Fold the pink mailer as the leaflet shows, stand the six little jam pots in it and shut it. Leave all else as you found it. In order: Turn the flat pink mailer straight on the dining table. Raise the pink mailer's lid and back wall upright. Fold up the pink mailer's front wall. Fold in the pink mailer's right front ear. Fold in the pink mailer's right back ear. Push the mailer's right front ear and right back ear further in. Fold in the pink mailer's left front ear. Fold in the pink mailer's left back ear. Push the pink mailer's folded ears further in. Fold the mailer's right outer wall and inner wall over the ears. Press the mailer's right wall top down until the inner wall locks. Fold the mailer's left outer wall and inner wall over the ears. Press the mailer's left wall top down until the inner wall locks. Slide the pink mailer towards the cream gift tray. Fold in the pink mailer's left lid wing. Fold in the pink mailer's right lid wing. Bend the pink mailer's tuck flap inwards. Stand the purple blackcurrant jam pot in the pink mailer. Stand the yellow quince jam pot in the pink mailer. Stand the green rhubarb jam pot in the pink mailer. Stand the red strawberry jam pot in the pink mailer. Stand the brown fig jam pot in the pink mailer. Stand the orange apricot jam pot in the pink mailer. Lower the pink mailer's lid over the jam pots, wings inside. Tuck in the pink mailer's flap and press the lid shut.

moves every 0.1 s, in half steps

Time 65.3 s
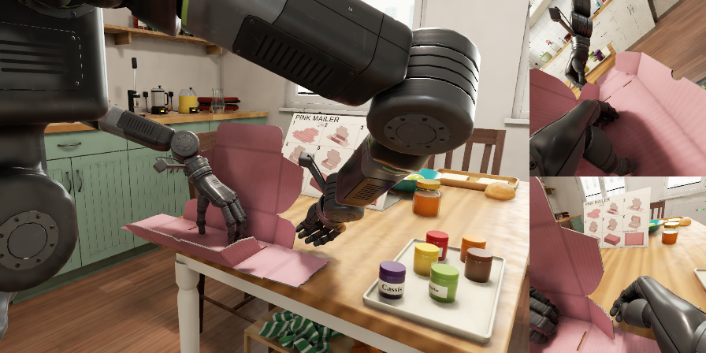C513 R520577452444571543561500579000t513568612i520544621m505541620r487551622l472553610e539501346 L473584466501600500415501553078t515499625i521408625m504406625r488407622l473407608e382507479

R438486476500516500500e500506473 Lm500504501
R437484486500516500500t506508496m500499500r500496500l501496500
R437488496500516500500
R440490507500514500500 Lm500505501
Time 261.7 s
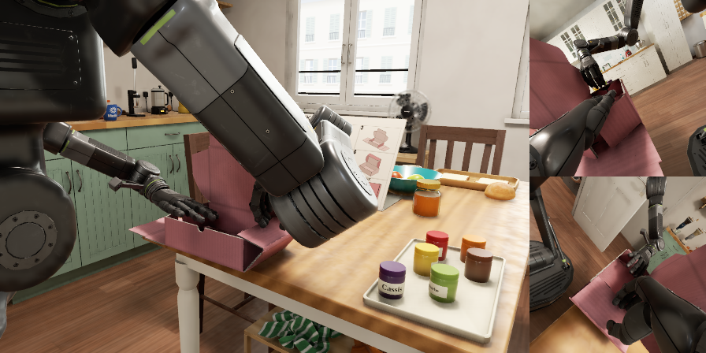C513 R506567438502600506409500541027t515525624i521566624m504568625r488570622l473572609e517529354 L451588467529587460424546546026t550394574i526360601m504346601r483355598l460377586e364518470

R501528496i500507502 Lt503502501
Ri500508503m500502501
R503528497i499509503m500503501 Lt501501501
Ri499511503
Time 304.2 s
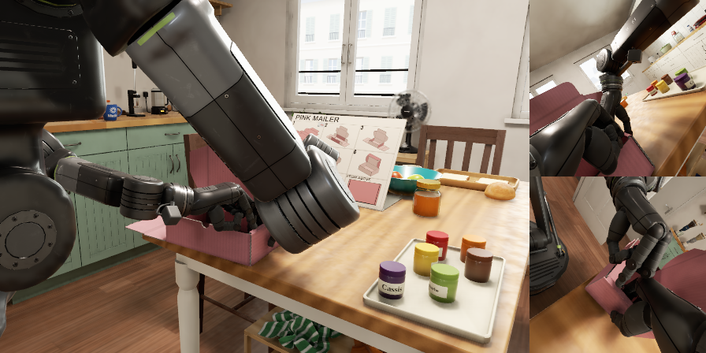C513 R504581446509598516408502538003t516542622i521561624m505560624r487558621l472561609e513532357 L494568436559576528431565468000t521456580i517450625m506456574r490460567l478461559e379536452

hold
Li500502499
hold
hold
R501504498 L503518505i501508498
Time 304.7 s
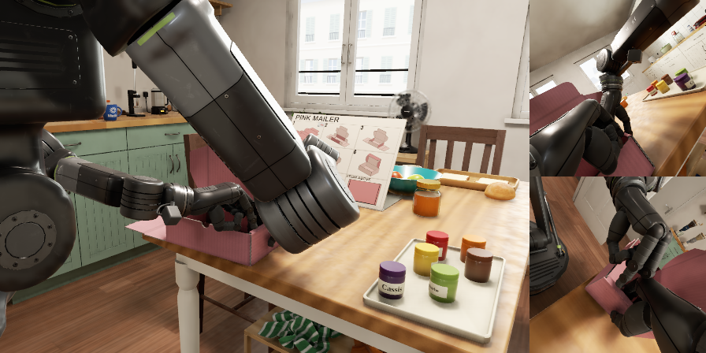C513 R504581446509598516408502538003t516542622i521561624m505560624r487558621l472561609e513532357 L494569436559576528431565468000t521456580i517449625m506456574r490460567l478461559e379536452

R501502498 L503520505
L503522505i501509497
Li501508497
hold
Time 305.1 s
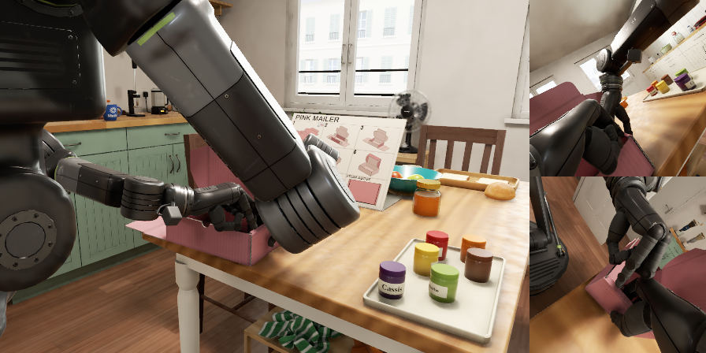C513 R504581446509598516408502538003t516542622i521561624m505560624r487558621l472561609e513532357 L494569436560575528432566468000t521456580i517450625m506456574r490460567l478461559e380536452

Li501508497
Li502509497
hold
Li502509496
hold
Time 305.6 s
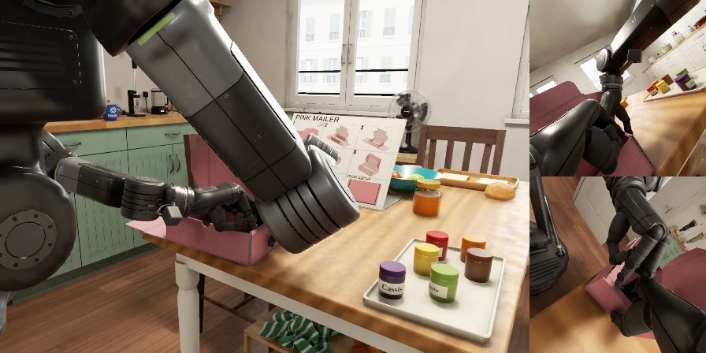C513 R504581446509598516408502538003t516542622i521561624m505560624r487558621l472561609e513532357 L494569436560575528432566468000t521456580i518450625m506456574r490460567l478461559e380536452

Li501510496
R498502499t501514494i500493497m500495498r500497499
R496500501t500499500i500499500m500499500r500499500 L499518504m500500501
Ri500501500m500501500r500501500l500501500 L499516504i501511496
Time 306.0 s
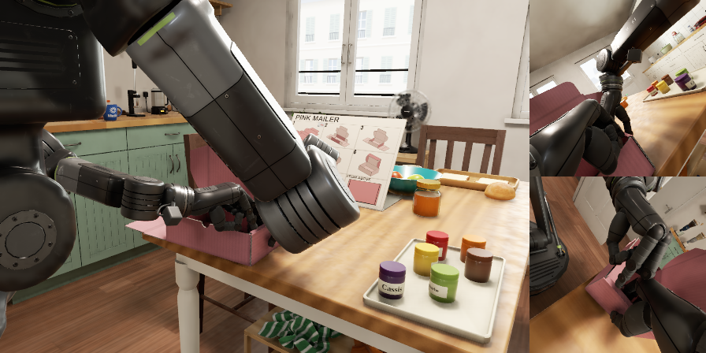C513 R504581446509598516408502538005t516541622i521562624m505560624r487558621l472561609e513532357 L494569436560575528432566468000t521456580i517451625m506456574r490460567l478461559e380536452

Rt500499500i500502500m500502500r500502500l500502500 L499514504i502511496
Rt500499500i500502500m500503500r500503500l500503500 L501512502
R498498499t500498500i500503500m500503500r500503500l500504500 L500510500
Rt500490500i500506500m500505500r500507500l500507500 Li501509496m501500500
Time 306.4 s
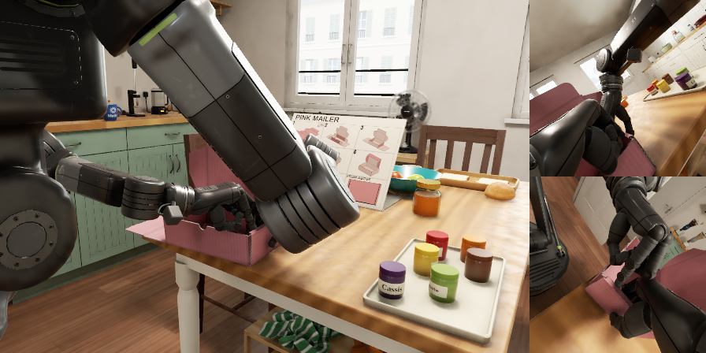C513 R503581446508599515408502539011t516538623i521564624m505563624r487561621l473564609e513532357 L494569436559576528431565468000t521456580i518453624m506457574r490460567l478461559e379536452

Rt500488501r500507500
Ri500502501m499502501
Ri500498501m499501501 Li502510496
Rt499499501 Li501509496
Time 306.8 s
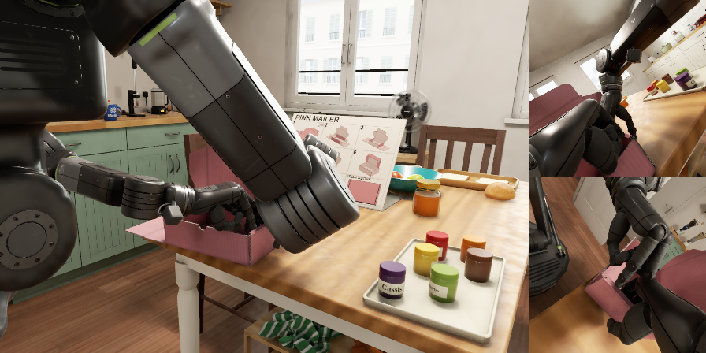C513 R503581446509599515408502539026t516527623i521569625m504567625r487568621l473570609e513532357 L494568436559576528431565468000t521456580i517453624m507457574r490460567l478461559e379536452

hold
Lm499499501
Li502511496
L498508499
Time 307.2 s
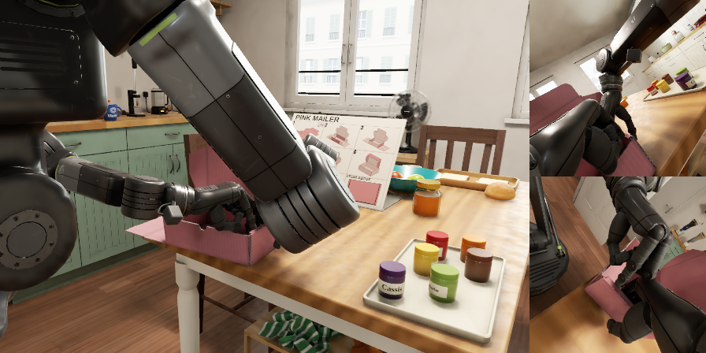C513 R503581446508598515408502539025t515527624i521567625m504567625r487568621l473570609e513532357 L494568436559576528431565468000t521456580i517453624m506456575r490460567l478461559e379536452

L498504499
L498500499i501508496
L496496499
L496490499
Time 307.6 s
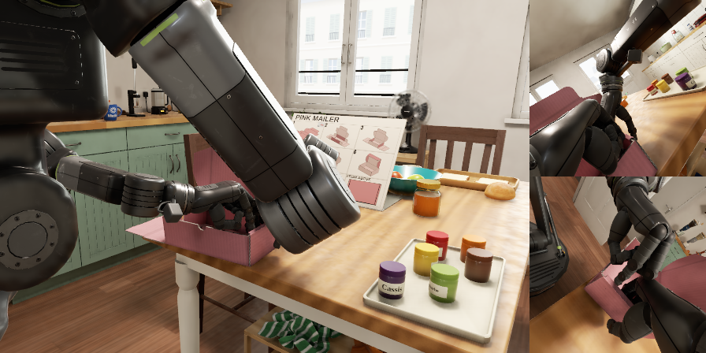C513 R503581446508598515408502538025t515527624i521567625m504567625r487568621l473570609e513532357 L494568436558576528431565468000t521456580i518457622m506456575r490460567l478461559e379536452

L496484499i501507497m500500499
L498480499i501504499
L499478498i499496502
hold
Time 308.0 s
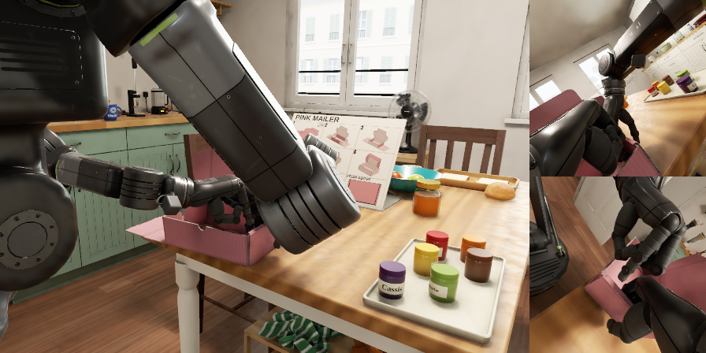C513 R503581446509598515408502538025t515527624i521567625m504567625r487568621l473570609e513532357 L494564436558577527430564468000t521457581i518457623m506456574r490460567l478461559e379535453

L498492499i499495502
Li499495502
hold
hold
R498496499t500494500i500506500m500506500r500505500l500506500
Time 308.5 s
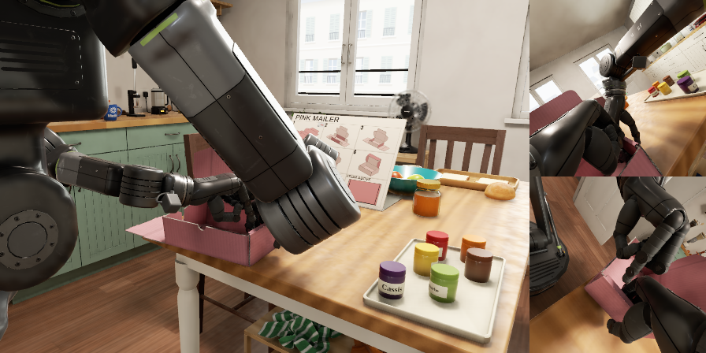C513 R503581446509598515408502538025t515527624i521567625m504567625r487568621l473570609e513532357 L494564436558577527430564468000t521456580i517452625m506456574r490460567l478461559e379535453

R498492501t500489500i500511500m500511500r500511500l500511500
R498490501t500484500i500516500m500515500r501513501l500515500
R498490501t500483500i500517500m500517500r500515501l500516499
R496490501t500485500i500514500m500514500r500515500l500513498
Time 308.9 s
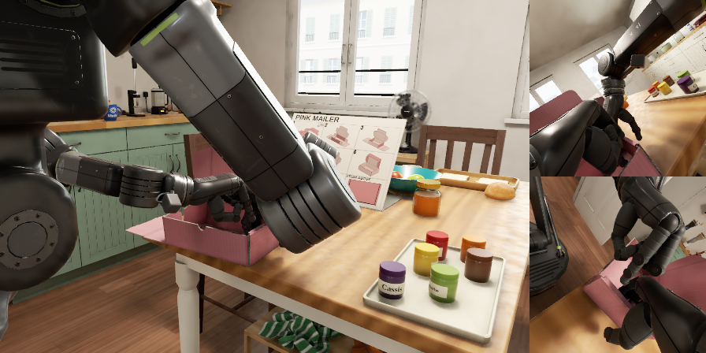C513 R503580446509598515408502538058t515511624i521584626m504584625r488583622l472587609e513531357 L494564436558577527430564468000t521456580i517452625m506456574r490460567l478461559e379535453

R496490501
R496490501
R498492501
R498494501
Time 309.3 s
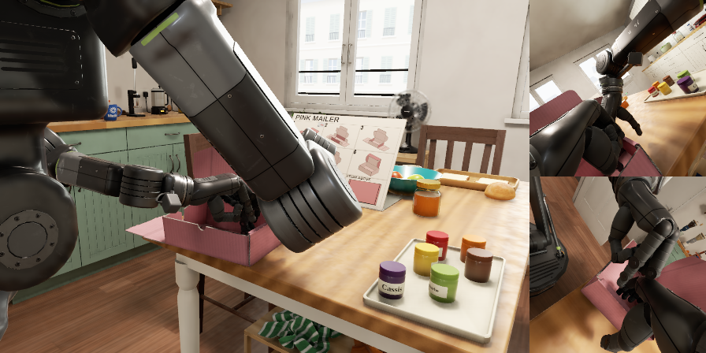C513 R503578446509598515408502538076t515501624i521592626m504592625r487593622l473594607e513531357 L494564436558577527430564468000t521456580i517452625m506456574r490460567l478461559e379535453

L500498500
hold
hold
R499500498500502500500t500505500i500496500m500495500r500495500l500496502 L476488505
R497504497500504500500e493508496 L449476512
